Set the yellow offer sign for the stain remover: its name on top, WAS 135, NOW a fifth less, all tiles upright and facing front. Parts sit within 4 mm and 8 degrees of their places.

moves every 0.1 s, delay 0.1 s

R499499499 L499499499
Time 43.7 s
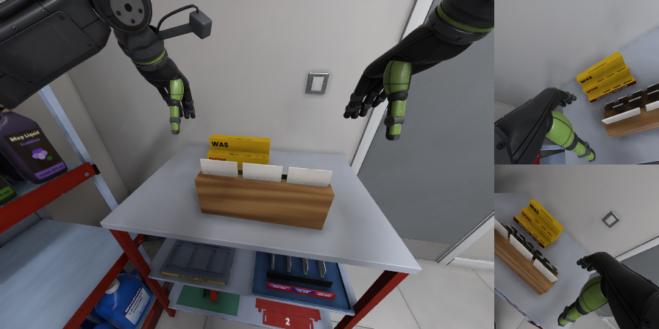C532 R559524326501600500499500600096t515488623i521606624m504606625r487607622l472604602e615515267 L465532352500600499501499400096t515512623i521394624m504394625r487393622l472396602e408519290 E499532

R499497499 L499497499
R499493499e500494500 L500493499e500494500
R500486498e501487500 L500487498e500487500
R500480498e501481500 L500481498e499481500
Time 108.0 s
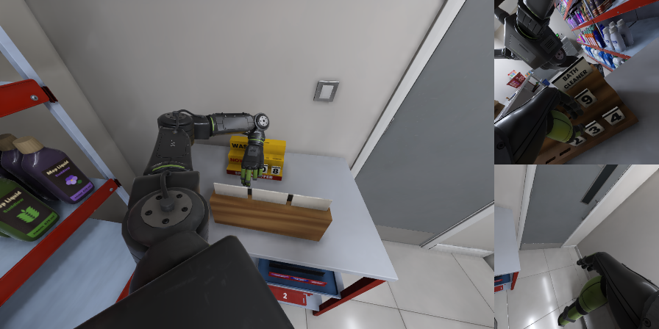C541 R614521234501600500584500554096t515488623i521606624m504606625r487607622l472604602e594512155 L504620359495598479519521596014t515468625i524439626m506438625r490460566l479461559e454561355 E557541

L499520498
L499517499
L500512499t500494500i500506500m500505500
L500506499
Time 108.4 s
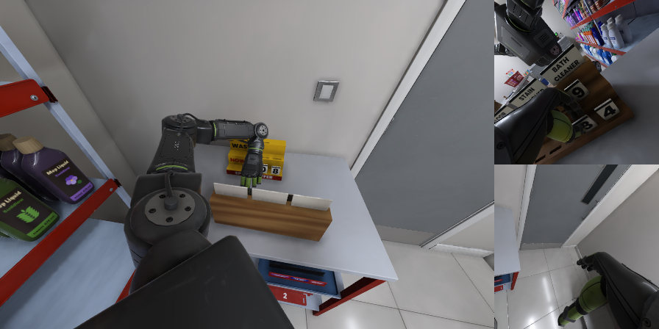C542 R614521234501600500584500554096t515488623i521606624m504606625r487607622l472604602e594512155 L504628359495598480519521596012t515467625i524440626m506439626r490460566l479461559e455563355 E557541

L500502499t500494500i500507500m500505500
Lt500494500i500507500m500506500
Li500504500m500505500
L499499498t501496499i499504499m500501499
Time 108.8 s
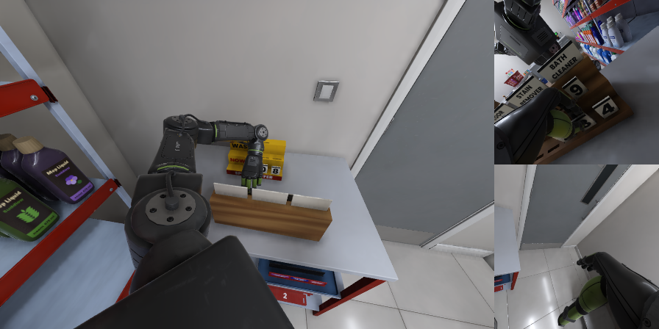C541 R614521234501600500584500554096t515488623i521606624m504606625r487607622l472604602e594512155 L504629359495598480519521596001t515462625i525446627m506445626r490460566l479461559e455563355 E557541

Lt501492497i498505498m500502498r500500499l500500499
L500499499t501488495i498506497m500503497r500500497l500500497
L500493499t501489496
L500485499r500500497l501500497
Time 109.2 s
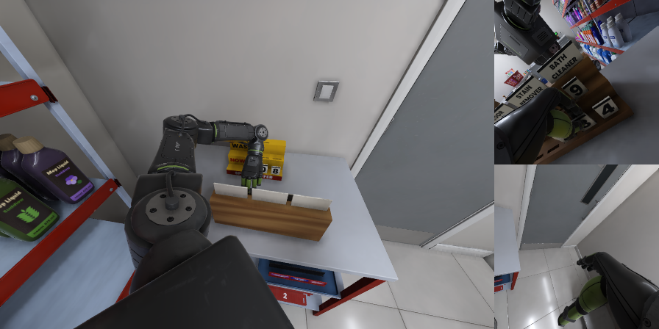C542 R614521234501600500584500554096t515488623i521606624m504606625r487607622l472604602e594512155 L504628359495598480519521596000t515460624i524446626m507445625r490460563l479461557e455563355 E557541

L499470499500499500500r500500497l501499498
L500458499500497500500
L500454501500492499500m499504498r500500497l500500498
L501458504500485500500
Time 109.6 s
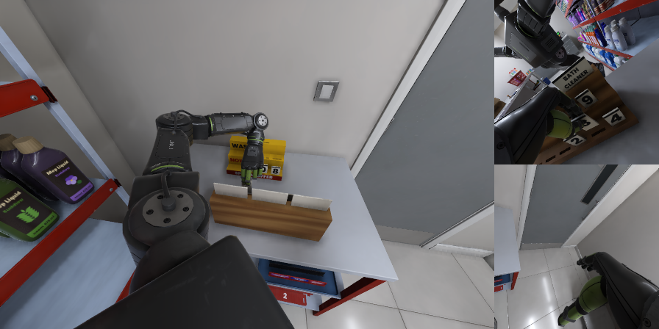C542 R614521234501600500584500554096t515488623i521606624m504606625r487607622l472604602e594512155 L504615360496598480516521596000t514460624i524447626m507445625r490460561l479460555e452560354 E557541

L503469508501476500500r500500497l500500498
L505482512501468500500
L506492516500460500500
L507497519501455500500t502490497r499499499l500499499
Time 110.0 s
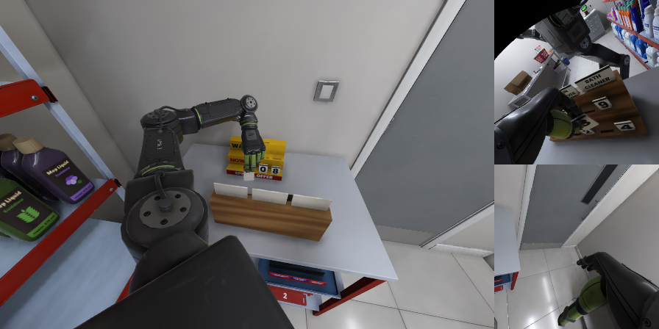C541 R614521234501600500584500554096t515488623i521606624m504606625r487607622l472604602e594512155 L506604364504598481477520595000t514460624i524447626m506445625r491460558l479460553e446558352 E557541

L509498521501453500500
L511498523501453500500e473499484
Re500503502 L512499525501453501500r500499499l500499499e475502484
L512499526501452501500
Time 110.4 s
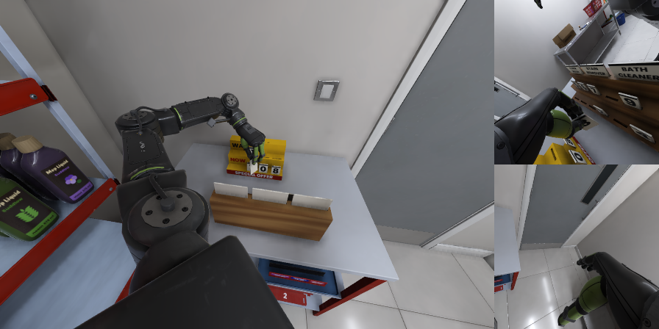C542 R614520234500600500584500554096t515488623i521606624m504606625r487607622l472604602e594511155 L511603375514598489420518558000t514460625i524447626m506445625r490459557l478459552e435555346 E557541

L512499526502452500500
L512500525502453501500r500498499
L512499522501458501500
L511498519501463501500
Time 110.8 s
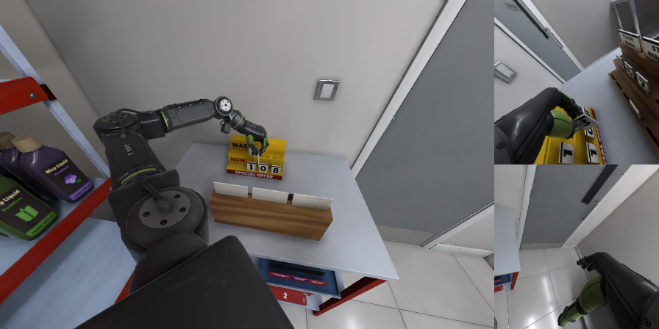C541 R614520234501600500584500554096t515488623i521606624m504606625r487607622l472604602e594512155 L516603387515599501401515493000t514460625i524447626m506445625r490457556l478458551e427554340 E557541

L510499518501465501500e501499502
L509499517501466501500e505501505
L509499516501467501500e510502508
L509499515500466501500
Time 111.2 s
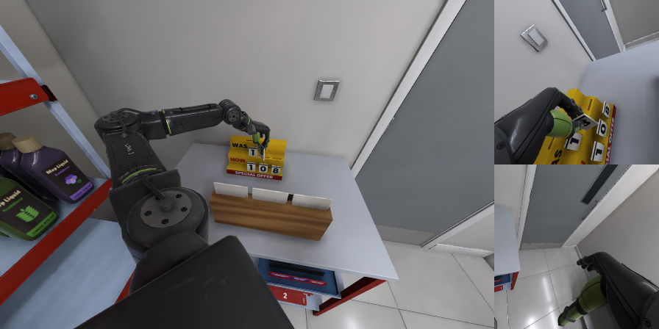C541 R614520234501600500584500554096t515488623i521606624m504606625r487607622l472604602e594512155 L520603397511599508421513440000t514460625i524447626m506445625r490457556l478458551e428554342 E557541

L510499516500462501500
L509498516500460500500
L507498513501466500500
L505499509500474501500
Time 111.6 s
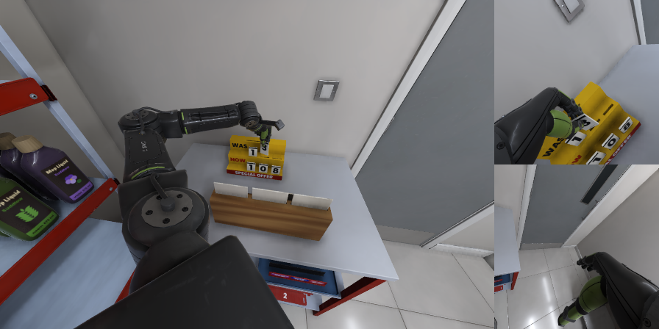C541 R614520234501600500584500554096t515488623i521606624m504606625r487607622l472604602e594512155 L524603404505599512464513408000t514460625i524447626m506445625r490457556l478458551e439556349 E557541

L503500504500483501500
L502500501500490501500
L500500500
L500500499
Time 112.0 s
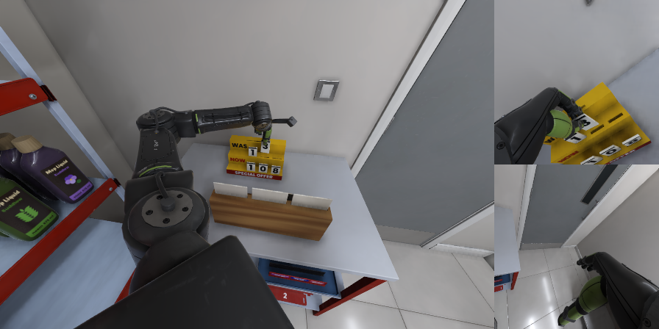C542 R614520234501600500584500554096t515488623i521606624m504606625r487607622l472604602e594512155 L525604405502599512480512403000t514460625i524447626m506445625r490457556l478458551e444557351 E557541

hold
L500500498
hold
hold
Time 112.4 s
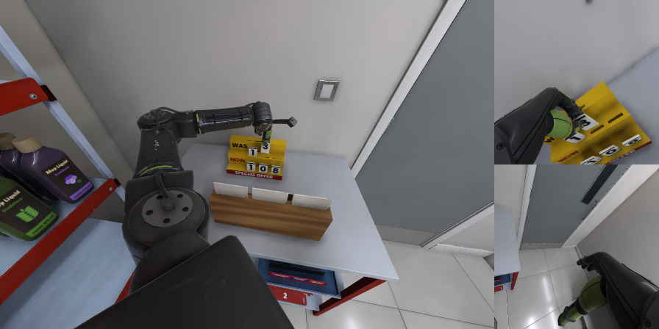C542 R614520234501600500584500554096t515488623i521606624m504606625r487607622l472604602e594512155 L525604405501599512480512403000t514460625i524447626m506445625r490457556l478458551e444558351 E557541

hold
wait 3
L500500499500497500500
L500503499500495500500
L500506499500494499500
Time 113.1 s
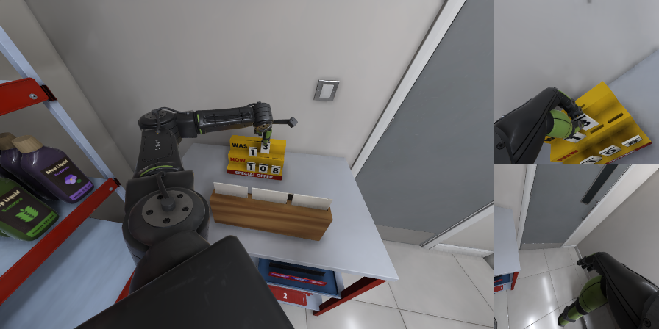C541 R614520234501600500584500554096t515488623i521606624m504606625r487607622l472604602e594512155 L525605405501599512484512402000t514460625i524447626m506445625r490457556l478458551e445558352 E557541

L500508499499495499500
L500508498
L499507498
L499506499
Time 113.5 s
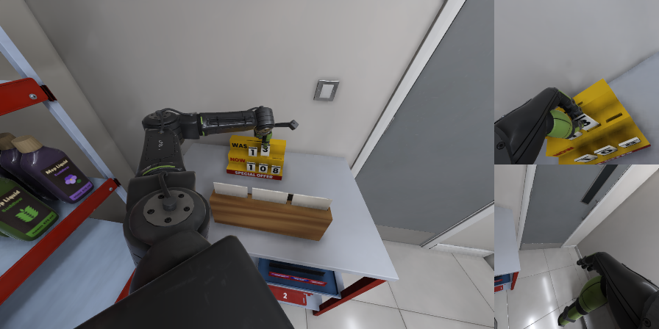C542 R614520234501600500584500554096t515488623i521606624m504606625r487607622l472604602e594512155 L525609405501599511488511401000t514460625i524447626m506445625r490457556l478458551e446559352 E557541

L500505499
L500504498
L500503499
L500501499
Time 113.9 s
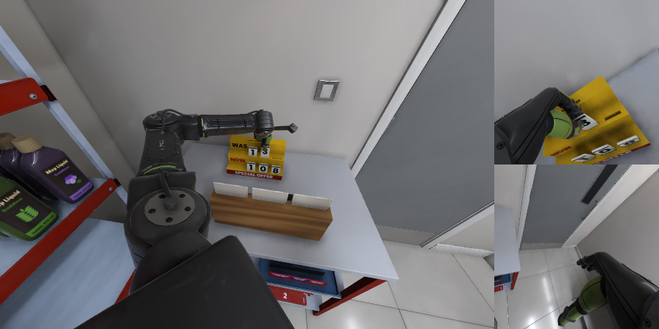C541 R614520234501600500584500554096t515488623i521606624m504606625r487607622l472604602e594512155 L525612405501599511488511401000t514460625i524447626m506445625r490457556l478458551e446559352 E557541

hold
hold
L499503498502500500500
L499506498504500500500t502492498i499505499m500503500
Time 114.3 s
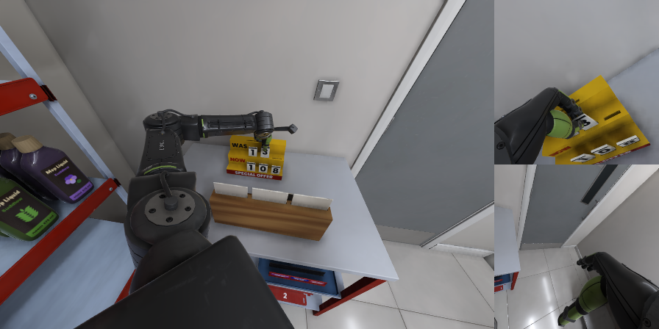C541 R614520234501600500584500554096t515488623i521606624m504606625r487607622l472604602e594512155 L525612405501599512488512401000t514460625i524447626m506445625r490457556l478458551e446559352 E557541

L500506498503500499500t501497500i500502500m500501500
L500504498502500499500t500501500i500499500m500499500
Lt500503499i500496499m500497499
Lt500504499i500495499m500495499
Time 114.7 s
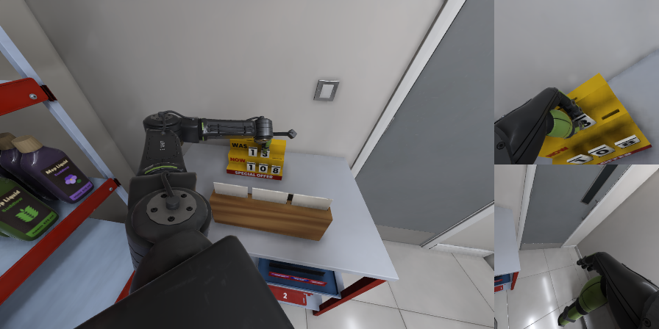C541 R614520234501600500584500554096t515488623i521606624m504606625r487607622l472604602e594512155 L525615405502599515488516402003t514462625i524445626m506443625r490457556l478458551e446560352 E557541

Li500496500
Li500497500m500500501r500501502l500501501
Lm500501501l500500503
L499493499
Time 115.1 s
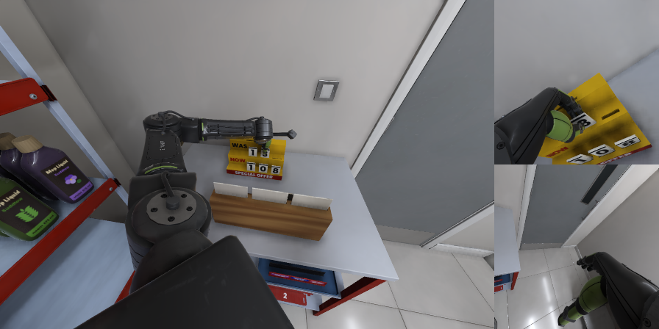C541 R614520234501600500584500554096t515488623i521606624m504606625r487607622l472604602e594512155 L525615405502599515488515402009t514465624i524441626m506441625r490458557l478459552e446560352 E557541

L499486499t501503500i499498500m500498500r500500502l500500503
L500476499501501500500r500502507l501503504
L500469498501503500500
L500470496500508500500l500500502
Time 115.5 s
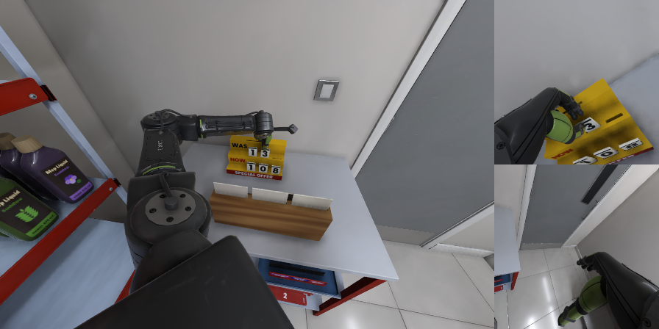C542 R614520234501600500584500554096t515488623i521606624m504606625r487607622l472604602e594512155 L525606405502599516486516402014t515468624i523439625m506439626r490460563l479461557e445558351 E557541

L501475494500516500500r500500502l500500502
L503486489501525500500
L505493484501533500500r500500501
L508498479500539500500l501500501
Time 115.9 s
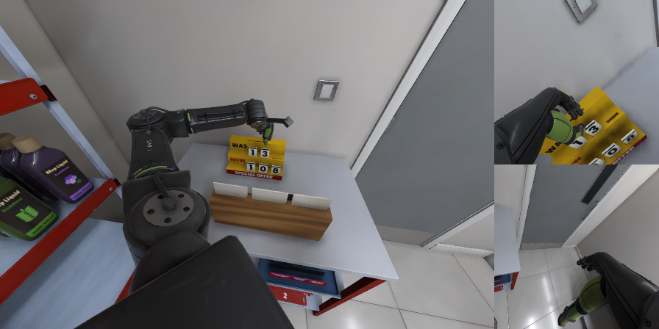C541 R614520234501600500584500554096t515488623i521606624m504606625r487607622l472604602e594512155 L526600401507599515453516413014t515468624i523439625m506439626r490460565l478461559e437556348 E557541

L510499475500542499500
L511499471501542499500
L513498469501541499500
L514499466500542499500
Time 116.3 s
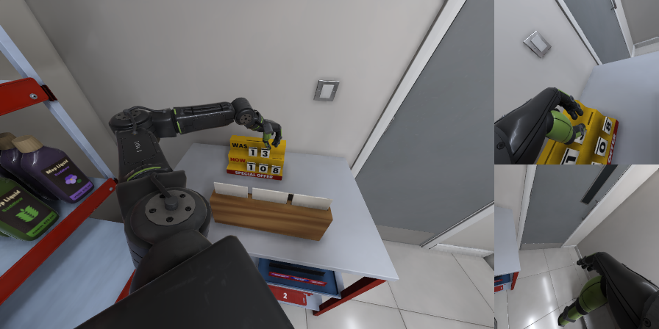C541 R614520234501600500584500554096t515488623i521606624m504606625r487607622l472604602e594512155 L531599389515599508412517456014t515468624i523439625m506439626r490460566l479461559e433554345 E557541

L515499464499542499500
L516499463499543499500
L518499460500547499500
L519499458500549499500e534506518
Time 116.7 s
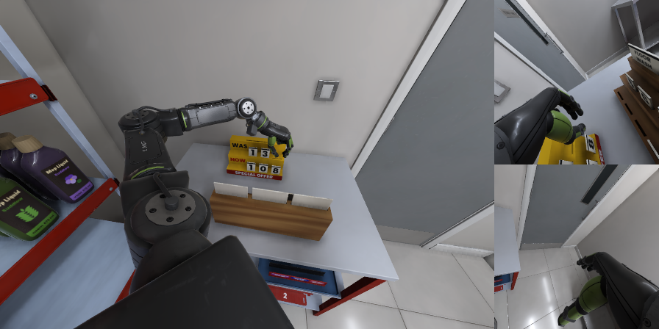C541 R614520234501600500584500554096t515488623i521606624m504606625r487607622l472604602e594512155 L538599373518598496404518519014t515468624i523439625m506439626r490460566l479461559e439556349 E557541

L519499457499549499500e542505520
L519499457499549499500e549505519
L519500458500549500500e557506517
L518499461500549500500e562504513
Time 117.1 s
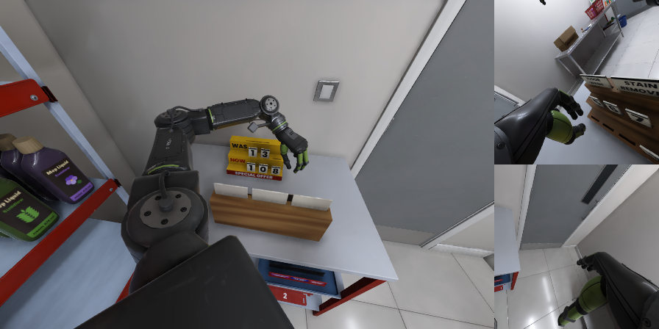C542 R614521234500600499584500554096t515488623i521606624m504606625r487607622l472604602e594512155 L546600355512598484442520579014t515468624i523439625m506439626r490460566l479461559e459559356 E557541

L516498465499547500500
L513499470499542500500
L510500476500535500500
L507500482500528500500
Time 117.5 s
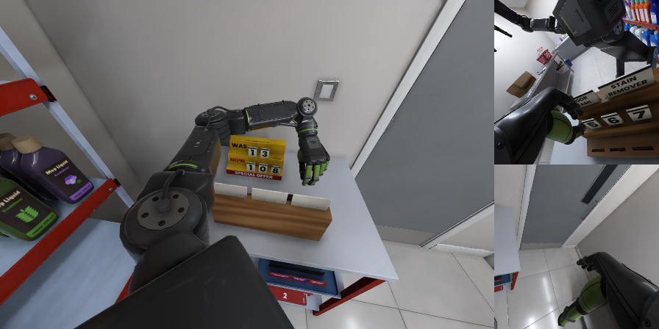C541 R614521234501600500584500554096t515488623i521606624m504606625r487607622l472604602e594512155 L551600343501598479494521598014t515468624i523439625m506439626r490460566l479461559e478560358 E557541

L504500489500519501500
L502500494500511501500
L500501497
hold
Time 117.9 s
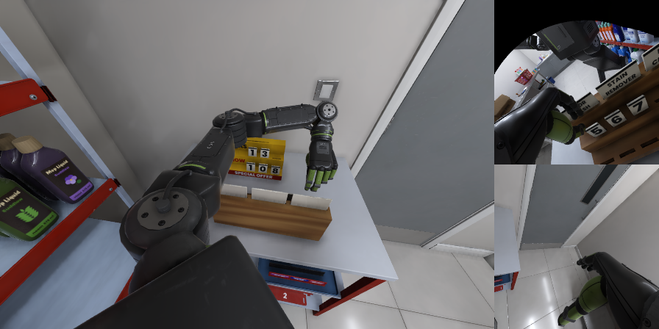C541 R613521234501600500584500554096t515488623i521606624m504606625r487607622l472604602e594512155 L553600338495598479519522596014t515468624i523439625m506439626r490460566l479461559e491561357 E557541

L499500499500500500500
hold
hold
hold
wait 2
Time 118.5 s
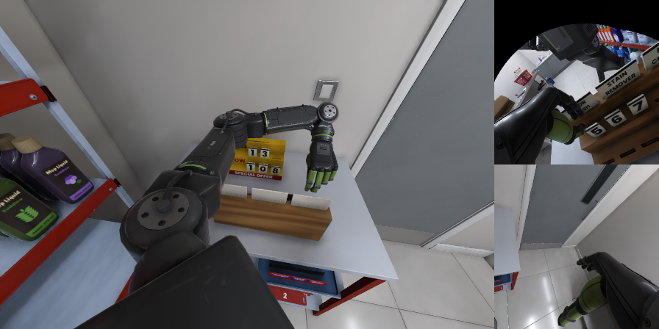C541 R614521234500600500584500554096t515488623i521606624m504606625r487607622l472604602e594512155 L553600338495598479519522596014t515468624i523439625m506439626r490460566l479461559e491561357 E557541

hold
L498500500
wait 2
L499500499
L499502499
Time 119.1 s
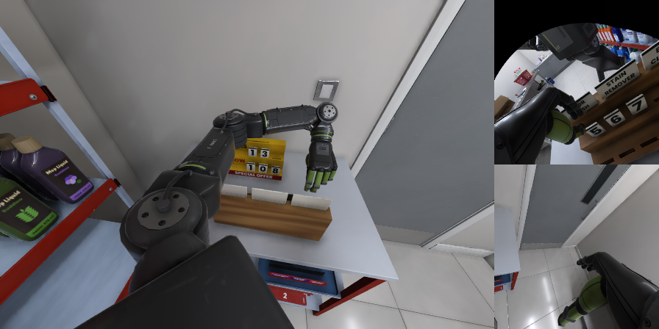C541 R614521234501600500584500554096t515488623i521606624m504606625r487607622l472604602e594512155 L553601338495598479519522596014t515468624i523439625m506439626r490460566l479461559e491561357 E557541

L499506499
L499513498501500499500
L499519497e499504500
L499521498
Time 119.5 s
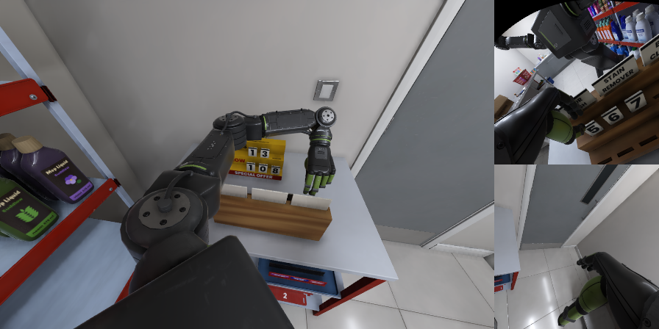C541 R614521234500600500584500554096t515488623i521606624m504606625r487607622l472604602e594512155 L553605338496598480519521596014t515468624i523439625m506439626r490460566l479461559e490563357 E557541

L499520499501501500500
L499516499
L499512499500500500500t500496500i500505500m500505500
L499507499
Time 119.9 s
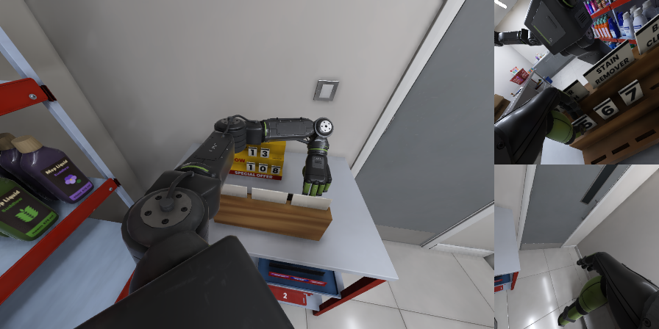C541 R614520234500600500584500554096t515488623i521606624m504606625r487607622l472604602e594512155 L552614338495598480520520596012t515467624i523440626m506440626r490460566l479461559e491566357 E557541

L499503499t500496500i500505500m500506500
Lt500496500i500506500m500506500
Lt500496500i500505500m500506500
Lt500496500i500505499
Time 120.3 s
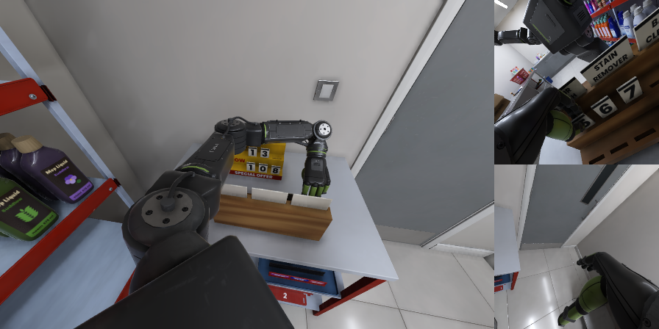C541 R614520234501600500584500554096t515488623i521606624m504606625r487607622l472604602e594512155 L552615338495598480520521596002t515463625i524446626m506447626r490460566l479461559e491566356 E557541

Lt500496499i500502499m500502499
L499498500t501492497i499503498m500503497r500500497l500500498
L499494500t501491496
L499488499t501490497i499505499m499506498r500500497l501500497
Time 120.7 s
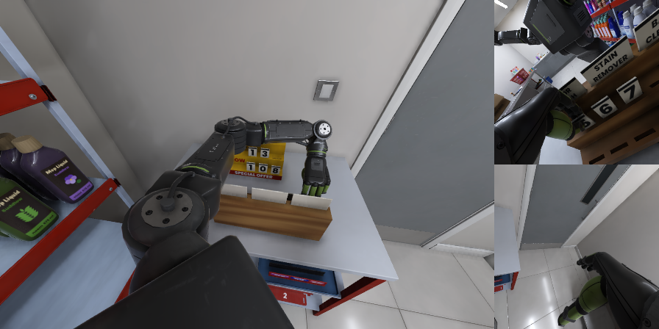C541 R614520234501600500584500554096t515488623i521606624m504606625r487607622l472604602e594512155 L552614338495598480520521596000t515462624i524447625m507447625r490460564l479461558e491566356 E557541

L499479499m499506498r500500497
L499473499500499500500r500500497l501500498
L499476501500496500500r500500497l500500498
L498483503500491500500e490491502
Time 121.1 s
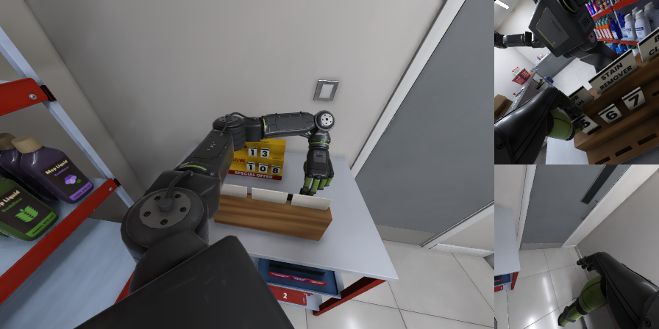C541 R614520234500600500584500554096t515488623i521606624m504606625r487607622l472604602e594512155 L552605338496598480517520596000t515463625i524448626m506448626r490460560l479461555e489563357 E557541

L497490508500483500500r500500497l500500498
L495496513501474500500
L493499519501464500500r500499498l500499498
L491499525501458500500
